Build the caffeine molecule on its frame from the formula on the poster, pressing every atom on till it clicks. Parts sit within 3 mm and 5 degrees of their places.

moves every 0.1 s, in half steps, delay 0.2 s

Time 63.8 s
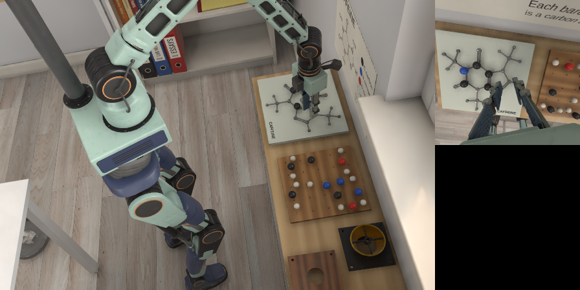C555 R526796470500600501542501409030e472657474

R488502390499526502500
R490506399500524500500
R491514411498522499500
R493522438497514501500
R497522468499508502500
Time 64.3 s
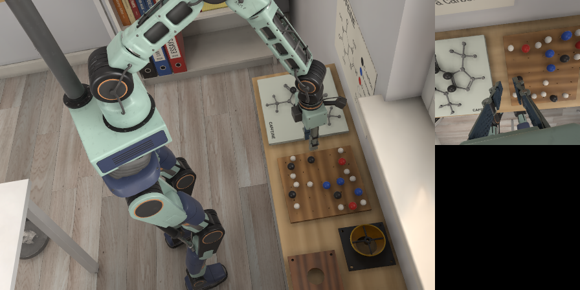C555 R523798442500600501520501402030e475657459

R499516488
R499508497
hold
hold
hold
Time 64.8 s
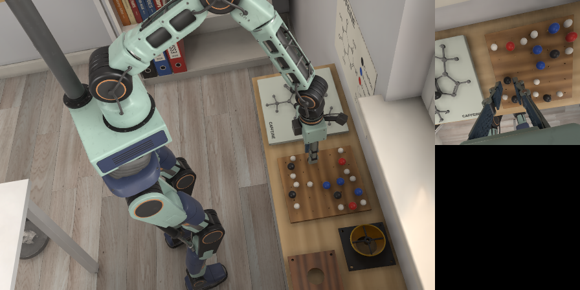C555 R523801438499600501516501401030e477659456

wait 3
R500510500
R501520498
R501524498e509518504
R500520500
R501514503
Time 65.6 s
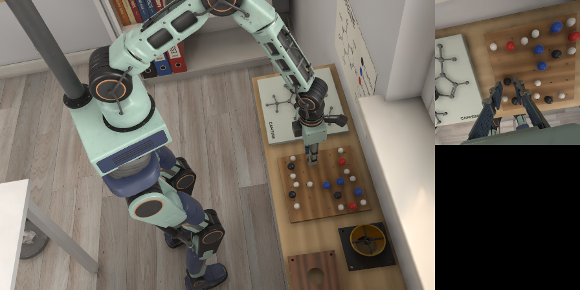C555 R523805438499600501516501401030e479662456

R500510500
hold
hold
R500500500500500500470
hold
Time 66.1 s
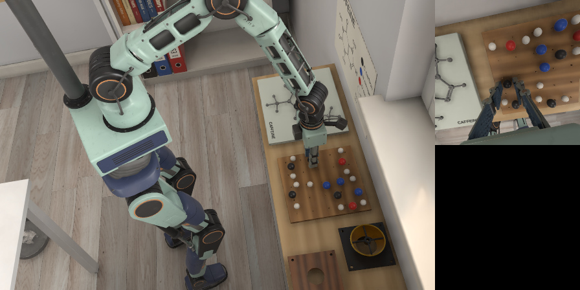C555 R523807438499600501516501401030e480664456

hold
hold
hold
hold
hold
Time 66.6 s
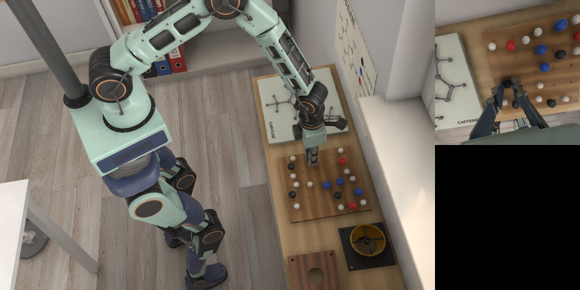C555 R523807438499600501516501401021e480664456

hold
R500488500
R499474502
R500458515
R502450536
R503458567
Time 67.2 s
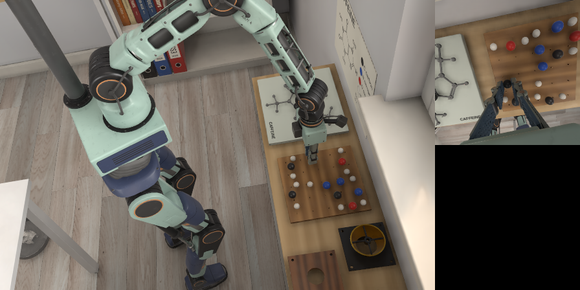C555 R523802439499600501516501401021e477660457

R503476591
R506490605
R505500601501500498500
R505510592
R503516576
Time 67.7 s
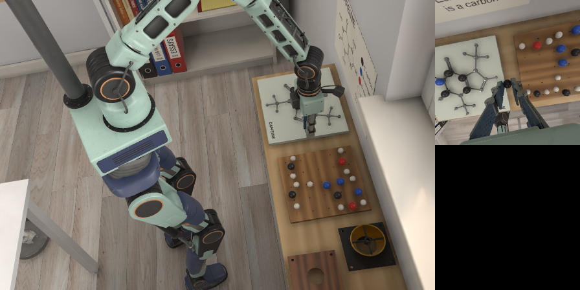C555 R523796462499600501516501401021e472656472

R502518549
R500518524
hold
hold
R500500500
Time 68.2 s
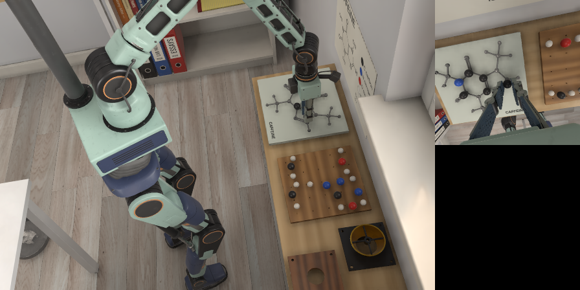C555 R524800474500600501516501401021e471660479

hold
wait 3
R500508500
R500516500
R500520500
R500518500
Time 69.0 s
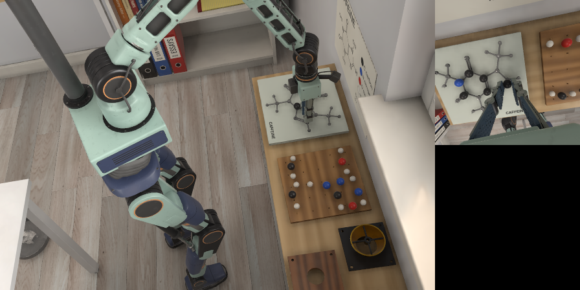C555 R524801474500600501516501401021e472661479

R498520499
R496524498
R494526499
R492534499
R492534499
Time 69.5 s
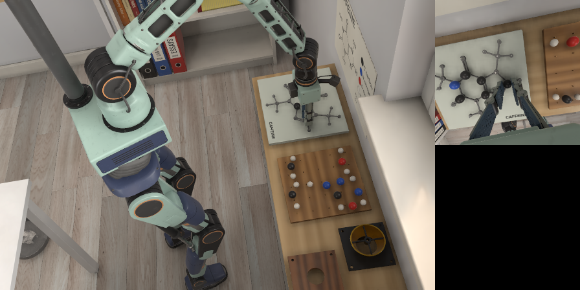C555 R524804474501600501516501401021e474663478

hold
R496522498
R498512499
R498510499
hold
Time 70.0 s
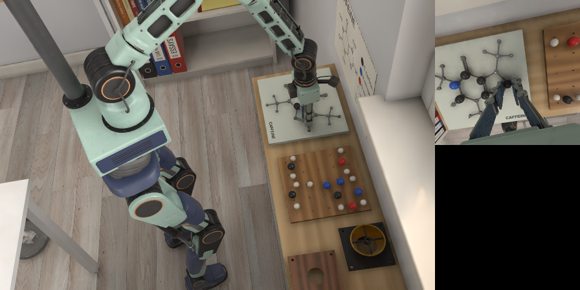C555 R523805474501600502516502401021e474663478

hold
R498502499
R500496500
hold
hold
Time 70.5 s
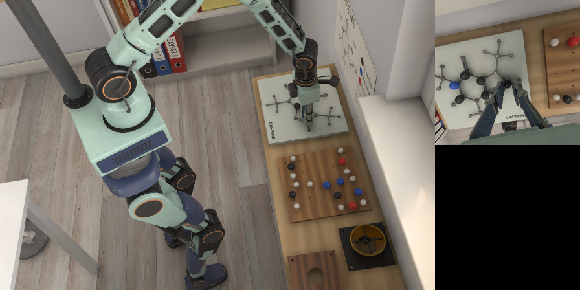C555 R524805474500600501516501401021e473663478

hold
R498494499500500500510
R498494499500500500509
hold
R500500500
R502496501
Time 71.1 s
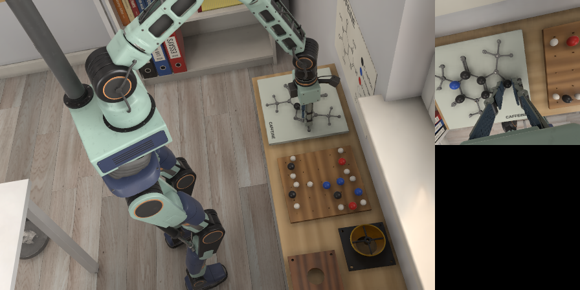C555 R523804474500600502516501401030e473662478

R500484500e492494512
R502474486e489484504
R505468465e495478482
R507474435499502502500e504480462
R509484412499504502500e511488450
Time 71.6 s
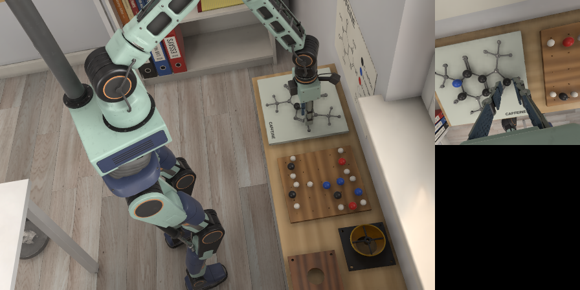C555 R524800472500600501516501401030e472659478

R510494399500506500500
R509498397
R510500399500504500500
R511500397498504499500
R511502397498504499500
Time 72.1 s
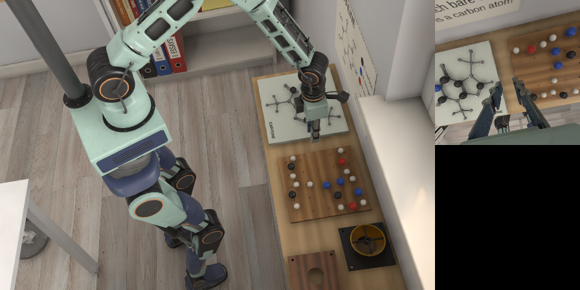C555 R526796448500600501512501401030e476658462

R511502397500504500500
R509506406500504500500
R507514416498504499500
R505518443
R504520467500502500500
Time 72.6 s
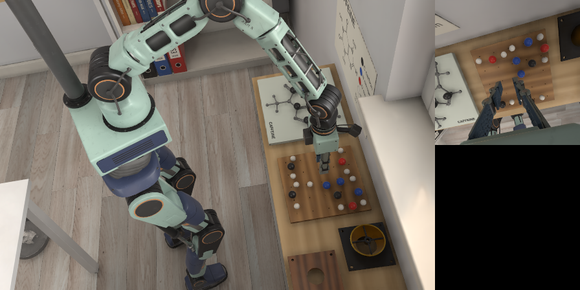C555 R529798421500600501508501400030e479662446

R501516487
hold
R499502502498500499500
R499500502
hold
